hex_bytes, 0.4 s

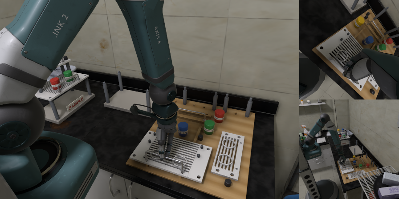R 12 524 487, -15 86 -50, 35 51 78, 2, tips 16 37 124, 24 54 126, 7 54 126. Base. Camera 601, -3 53 84, 100 6 0

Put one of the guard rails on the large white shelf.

7FE830855800800800FFF800800800800800800800800800800800800
